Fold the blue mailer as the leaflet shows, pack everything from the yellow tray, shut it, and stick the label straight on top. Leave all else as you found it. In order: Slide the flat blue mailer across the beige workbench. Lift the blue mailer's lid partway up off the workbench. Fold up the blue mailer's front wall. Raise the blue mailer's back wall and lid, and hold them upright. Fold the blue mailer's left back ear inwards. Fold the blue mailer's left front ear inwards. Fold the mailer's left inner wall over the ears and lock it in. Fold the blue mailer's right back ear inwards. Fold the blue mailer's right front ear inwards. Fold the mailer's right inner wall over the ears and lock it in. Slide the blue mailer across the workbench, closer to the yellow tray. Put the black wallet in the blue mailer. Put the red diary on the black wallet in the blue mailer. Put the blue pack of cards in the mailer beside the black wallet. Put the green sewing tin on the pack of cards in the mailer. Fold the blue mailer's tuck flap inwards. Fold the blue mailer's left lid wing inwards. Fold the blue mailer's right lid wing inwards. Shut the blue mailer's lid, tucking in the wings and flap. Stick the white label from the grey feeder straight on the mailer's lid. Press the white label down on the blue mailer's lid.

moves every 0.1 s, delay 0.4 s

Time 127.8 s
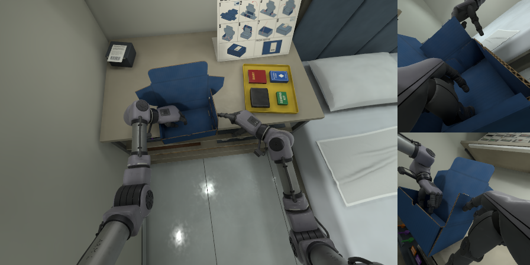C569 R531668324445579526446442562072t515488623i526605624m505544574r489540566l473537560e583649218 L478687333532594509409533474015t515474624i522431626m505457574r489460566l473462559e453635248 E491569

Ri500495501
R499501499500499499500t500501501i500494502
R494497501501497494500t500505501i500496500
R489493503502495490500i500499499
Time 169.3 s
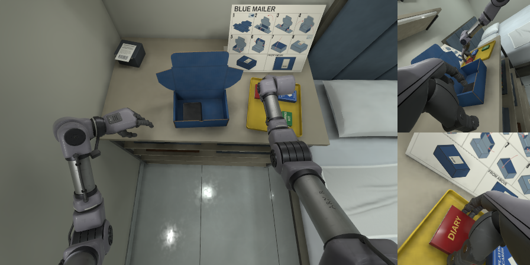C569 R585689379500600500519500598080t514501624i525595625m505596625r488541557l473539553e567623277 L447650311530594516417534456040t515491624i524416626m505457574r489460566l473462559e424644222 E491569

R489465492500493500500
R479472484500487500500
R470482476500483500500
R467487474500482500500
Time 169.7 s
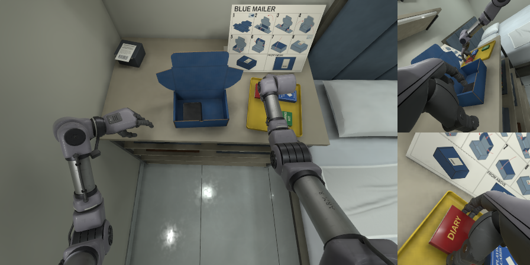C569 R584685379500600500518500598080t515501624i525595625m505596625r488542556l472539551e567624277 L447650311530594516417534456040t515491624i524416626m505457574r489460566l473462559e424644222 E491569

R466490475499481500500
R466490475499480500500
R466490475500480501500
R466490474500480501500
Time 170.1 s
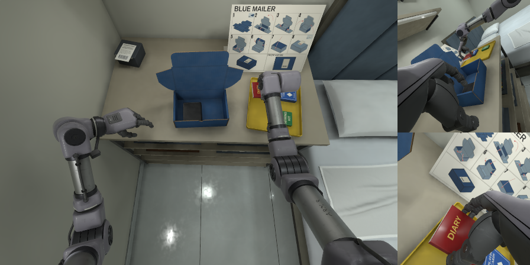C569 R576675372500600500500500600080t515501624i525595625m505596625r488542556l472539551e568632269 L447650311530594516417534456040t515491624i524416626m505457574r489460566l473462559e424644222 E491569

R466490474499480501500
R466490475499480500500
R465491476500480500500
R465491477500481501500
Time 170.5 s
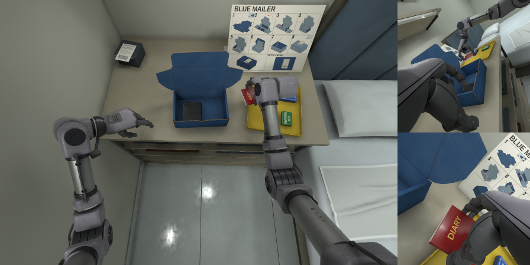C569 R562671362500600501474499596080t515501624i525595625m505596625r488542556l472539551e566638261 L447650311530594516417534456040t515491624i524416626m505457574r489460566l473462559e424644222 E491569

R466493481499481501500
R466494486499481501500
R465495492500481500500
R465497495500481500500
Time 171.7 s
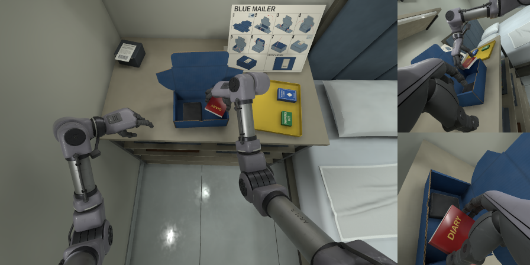C569 R520665346500600500412500547080t515501624i525595625m505596625r488543556l472540551e545637260 L447650311530594516417534456040t515491624i524416626m505457574r489460566l473462559e424644222 E491569

R465500504500481501500
R467502504500482501500
R476513503501486500500
R484525501501491500500
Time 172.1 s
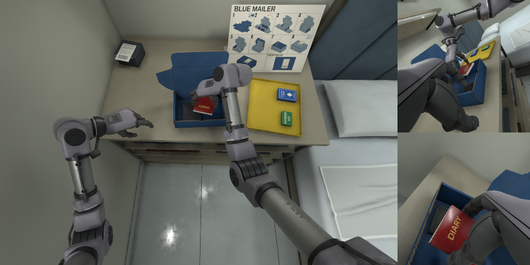C569 R508665348500600500403501524080t515501624i525595625m505596625r488543555l472540551e537630267 L447650311530594516417534456040t515491624i524416626m505457574r489460566l473462559e424644222 E491569

R492534500500496500500
R498535500
R501530501
R500522500
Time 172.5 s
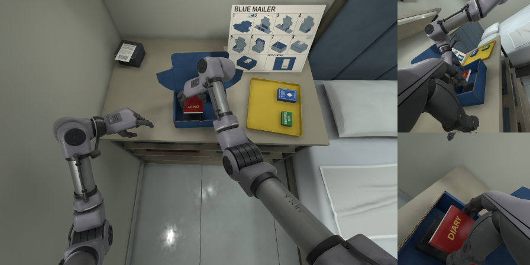C569 R495667349500600500400500500080t515501624i525595625m505596625r488543555l472540551e531620274 L447650311530594516417534456040t515491624i524416626m505457574r489460566l473462559e424644222 E491569

R500512500
R500504500
hold
hold
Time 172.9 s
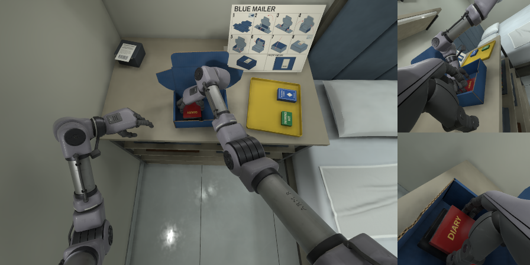C569 R493682349500600499400500496080t515501624i525595625m505596625r488543555l472540551e531617277 L447650311530594516417534456040t515491624i524416626m505457574r489460566l473462559e424644222 E491569

Rt500512500i500494500m500495500
Rt499500500i500499500m500499500
Rt500499500i500501500m500501500
hold
Rt501500500i500501500m500501500
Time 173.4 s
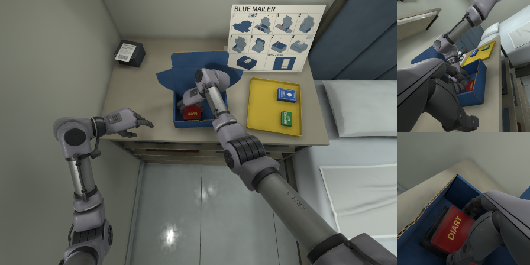C569 R493684349500600500400500496080t515501624i525595625m505596625r488543555l472540551e532616278 L447650311530594516417534456040t515491624i524416626m505457574r489460566l473462559e424644222 E491569

Ri500501500m500501500
Rt500497500i500503500m500504500
Rm500503500
Rt500497500r500499502l500499501
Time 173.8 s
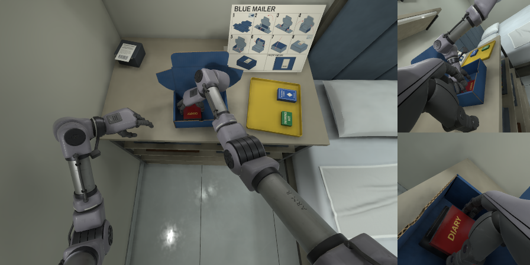C569 R493684349500600500400500496084t515498624i525597625m505597625r488543555l472540551e532616278 L447650311530594516417534456040t515491624i524416626m505457574r489460566l473462559e424644222 E491569

Ri500499500m500499500r500499505l500499504
Rr500499505l501498505
Rr500499505l501498506
R500491501r500499505l500499504
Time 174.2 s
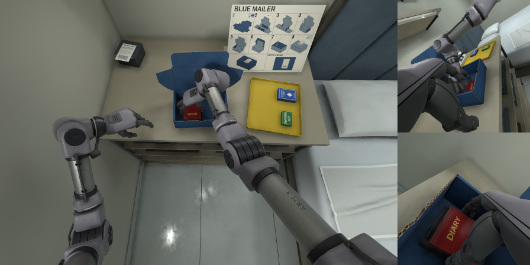C569 R493684349500600500400500496089t515496624i525599625m505600625r488543555l472540551e532616278 L447650311530594516417534456040t515491624i524416626m505457574r489460566l473462559e424644222 E491569

R500475500r500499505l500500503
R502461501500501500500r500499504l500500502
R508456500500503500500
R520464501500508500500
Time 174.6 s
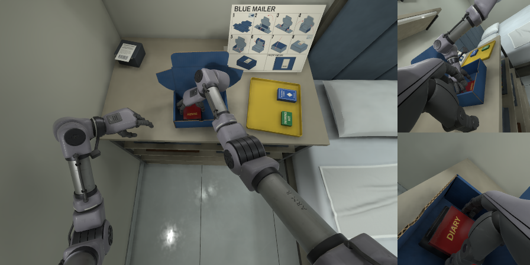C569 R493684349500600500400500496089t515495624i525598625m505599625r488542561l473538556e532616278 L447650311530594516417534456040t515491624i524416626m505457574r489460566l473462559e424644222 E491569

R534480501500514500500
R543493501499518500500
R547498501499519500500
R547499502499519500500
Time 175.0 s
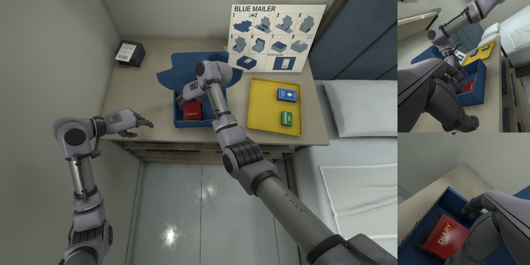C569 R494670350500600500400500498089t515495624i525598625m505599625r489540566l473538559e531619275 L447650311530594516417534456040t515491624i524416626m505457574r489460566l473462559e424644222 E491569

R546499503500519500500
R545499502500519500500
R546499502500519500500
R547499502500520500500
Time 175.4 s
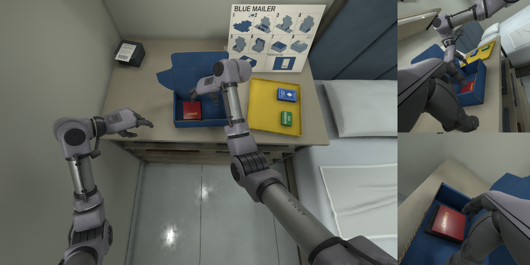C569 R507665350500600500401500517089t515495624i525598625m505599625r489540566l473538559e539628270 L447650311530594516417534456040t515491624i524416626m505457574r489460566l473462559e424644222 E491569

R545498502500519500500
R546499503500519499500
R545500504500519499500
R545502507500519500500
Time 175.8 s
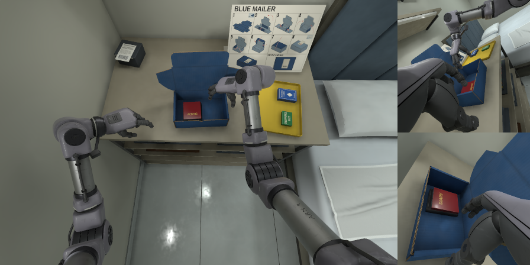C569 R529664351500600500411500546089t515495624i525598625m505599625r489540566l473538559e552635265 L447650311530594516417534456040t515491624i524416626m505457574r489460566l473462559e424644222 E491569

R546504509500519500500
R547505511500519500500
R546506513500519500500
R545508515500519500500
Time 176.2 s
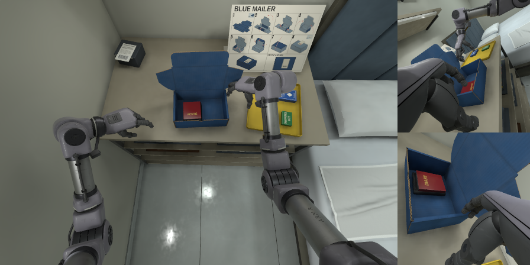C569 R547664352500600500427500569089t515495624i525598625m505599625r489540566l473538559e564638261 L447650311530594516417534456040t515491624i524416626m505457574r489460566l473462559e424644222 E491569

R545509517500520499500
R544509517500519499500
R544509517501519499500
R545509516501519499500
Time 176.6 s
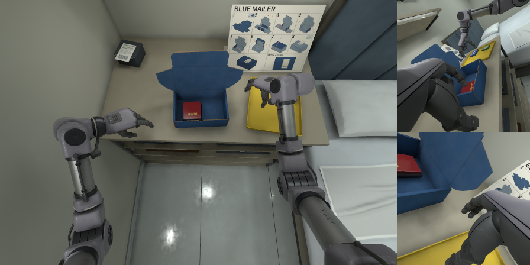C569 R566666356499600500448500586089t515495624i525598625m505599625r489540566l473538559e576637259 L447650311530594516417534456040t515491624i524416626m505457574r489460566l473462559e424644222 E491569

R545509516500519500500
R544509517500519500500
R545509518500520499500
R542508516501519499500
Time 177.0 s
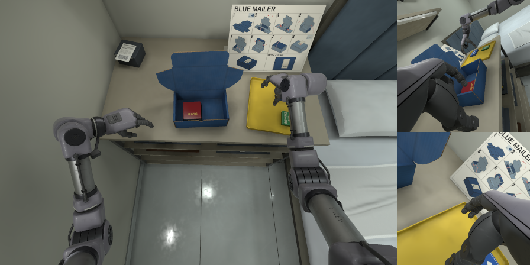C569 R585669363500600500474500596089t515495624i525598625m505599625r489540566l473538559e583634262 L447650311530594516417534456040t515491624i524416626m505457574r489460566l473462559e424644222 E491569

R538508514501517499500
R528506510500512499500
R513502506
hold
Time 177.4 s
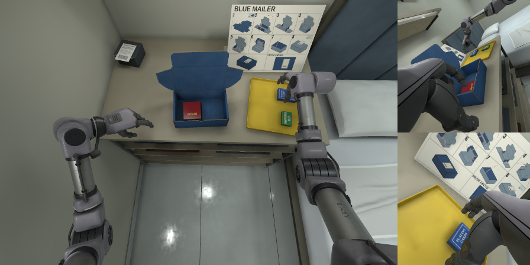C569 R603673370499600499501501600089t515495624i525598625m505599625r489540566l473538559e587628267 L447650311530594516417534456040t515491624i524416626m505457574r489460566l473462559e424644222 E491569

hold
hold
hold
R498511500t500503500i500497500m500498500
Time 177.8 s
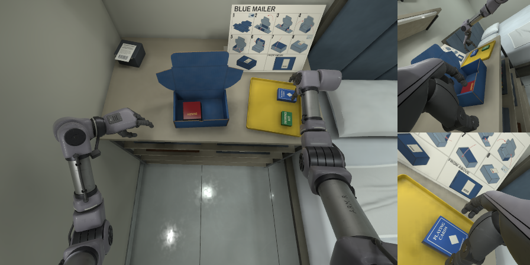C569 R615675374500600500518501598089t515495624i525598625m505599625r489540566l473538559e587622273 L447650311530594516417534456040t515491624i524416626m505457574r489460566l473462559e424644222 E491569

R496521500500501500500i500498500m500499500
R495526500t500507501i500496501m500497500r500500499l500500499
R497523501t500502500i500498500m500498500r500499500l500500501
R499521501t500503500i500498500m500499500r500499500l500500501
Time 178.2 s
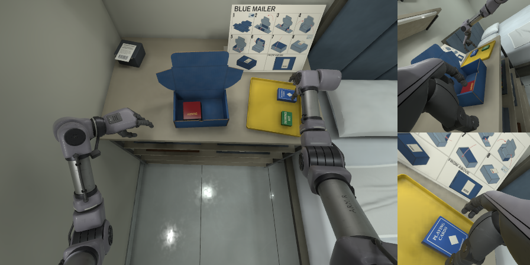C569 R615675374500600500518500598089t515495624i525598625m505599625r489540566l473538559e587622273 L447650311530594516417534456040t515491624i524416626m505457574r489460566l473462559e424644222 E491569

R500518500t500509500i500495500m500496500r500500499l500500499
R500511500t500499500i500501500m500498500r500501500l500500499
Ri500501500
Rt500495500r500500501l500500501
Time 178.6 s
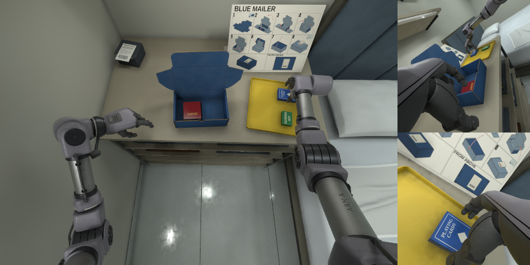C569 R613684374500600500519501598081t515500625i525595626m505597625r489540566l473538559e584621275 L447650311530594516417534456040t515491624i524416626m505457574r489460566l473462559e424644222 E491569

hold
hold
hold
R500501499
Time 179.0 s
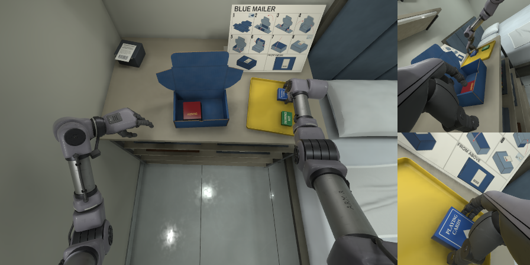C569 R614689375500600500519500598078t515501625i525594625m505594625r489540566l473538559e582619278 L447650311530594516417534456040t515491624i524416626m505457574r489460566l473462559e424644222 E491569

Rm500501501
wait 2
R500502499t500503500i500496500m500496500
Rt500504500i500495500m500495500
Rt500504500i500495500
Rt500504500i500495500m500495500
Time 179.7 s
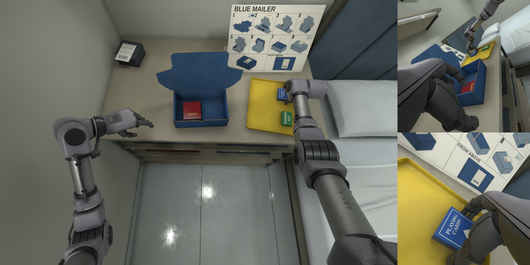C569 R614689375500600500519500598080t515499625i525594625m505594625r489540566l473538560e582619277 L447650311530594516417534456040t515491624i524416626m505457574r489460566l473462559e424644222 E491569

Rt500504500i500495500m500495500
Rt500504500i500495500m500495500
Rt500504500i500495500m500495500
Rt500504500i500499500m500495500
Rt500499500m500495500
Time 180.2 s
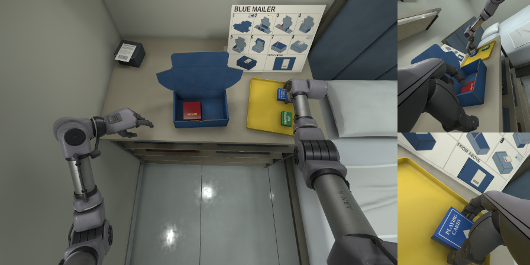C569 R614689375500600500519500598070t515504625i524587625m505591625r489540566l473538560e582619277 L447650311530594516417534456040t515491624i524416626m505457574r489460566l473462559e424644222 E491569

Rm500495500
Rm500499500
Rt500509500i500496500m500498500r500500499l500500499
Rt501518499i499493500m500495500r500500497l500500497
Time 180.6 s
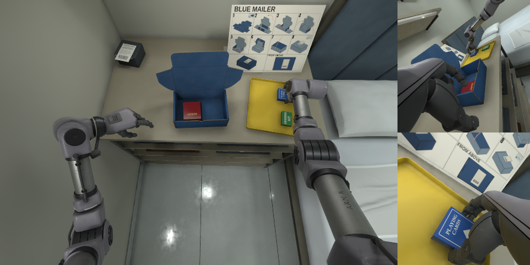C569 R614689375500600500519500598064t515506624i524585625m505586625r489540566l473538560e582619277 L447650311530594516417534456040t515491624i524416626m505457574r489460566l473462559e424644222 E491569

Rt501523498i499489499m500491499
Rr500500497
Rt501521498i499487499m500489498r500500497l500500498
Rl500500498
Rr500500497l500500498
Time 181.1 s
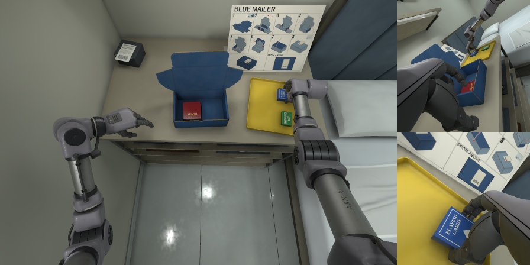C569 R614689375500600500519500598062t515508624i524585625m505585625r489540564l473538558e582619277 L447650311530594516417534456040t515491624i524416626m505457574r489460566l473462559e424644222 E491569

Rt502521498i499488499m500489499r500500497l500500498
hold
Rr500501497l500501498
hold
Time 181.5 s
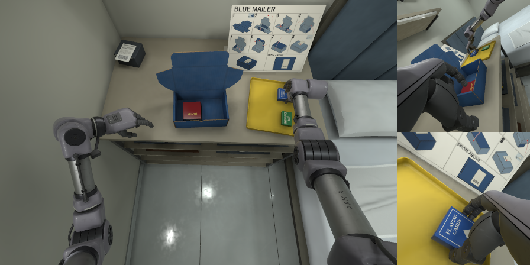C569 R614689374500600500519500598061t515508624i524584625m505584625r489540561l473538556e582619277 L447650311530594516417534456040t515491624i524416626m505457574r489460566l473462559e424644222 E491569

hold
Rr500501499l500501498
hold
hold
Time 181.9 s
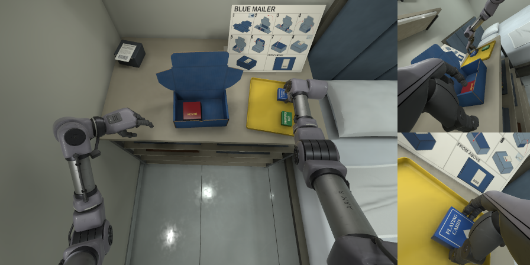C569 R614689375500600500519500598061t515508624i524584625m505584625r488541558l473538553e582619277 L447650311530594516417534456040t515491624i524416626m505457574r489460566l473462559e424644222 E491569

R499486499r500501499l500501499
R497472498500498500500
R489466495500493500500
R478472490500488500500
R469479486500484501500
R466487484500482501500
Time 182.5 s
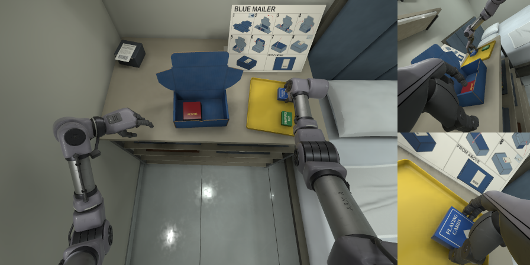C569 R613685374500600500519500598061t515508624i524584625m505584625r488542556l472540551e583620277 L447650311530594516417534456040t515491624i524416626m505457574r489460566l473462559e424644222 E491569

R466491484500481501500
R465490485500481500500
R464490484499481500500
R464491484499481501500
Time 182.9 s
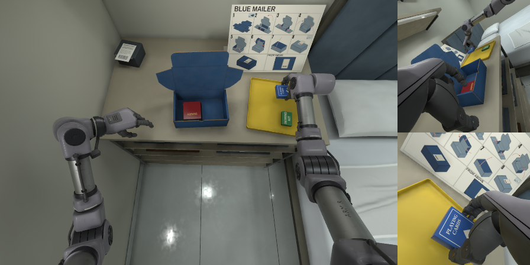C569 R604675370500600500501500600061t515508624i524584625m505584625r488543555l472540551e586628268 L447650311530594516417534456040t515491624i524416626m505457574r489460566l473462559e424644222 E491569

R465490485500480501500
R465490485500480501500
R465490485500481501500
R465492486499481501500
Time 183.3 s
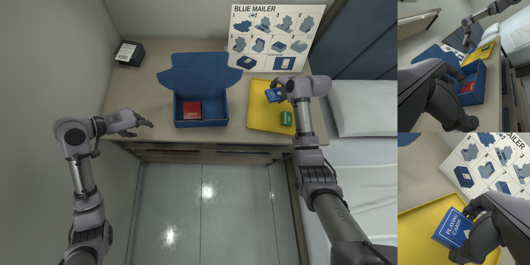C569 R590671363501600500475500597061t515508624i524584625m505584625r488543555l472540551e586633262 L447650311530594516417534456040t515491624i524416626m505457574r489460566l473462559e424644222 E491569

R465493487499481500500
R465493490500481500500
R465495492500482501500
R465497494500482501500
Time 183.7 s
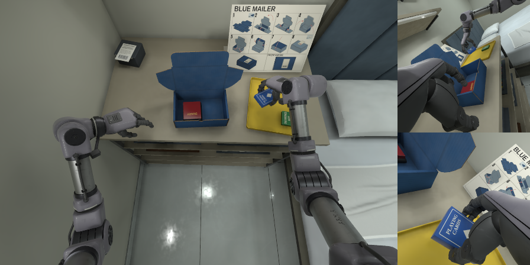C569 R576667357500600500450500587061t515508624i524584625m505584625r488543555l472540551e584636259 L447650311530594516417534456040t515491624i524416626m505457574r489460566l473462559e424644222 E491569

R464498496500481500500
R464499498500481500500
R464500499499481500500
R465500499499481500500
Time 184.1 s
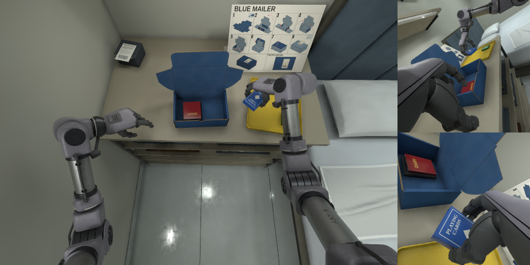C569 R561665353500600500429500571061t515508624i524584625m505584625r488543555l472540551e578637259 L447650311530594516417534456040t515491624i524416626m505457574r489460566l473462559e424644222 E491569

R465500498500481501500
R465500498500482501500
R465501498500482500500
R464500499500481500500
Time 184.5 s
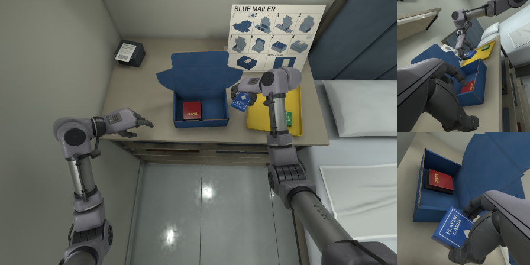C569 R547665351500600500413501549061t515508624i524584625m505584625r488543555l472540551e568636264 L447650311530594516417534456040t515491624i524416626m505457574r489460566l473462559e424644222 E491569

R464500499500481500500
R466501499500482500500
R469508499500484500500
R475516499500487500500
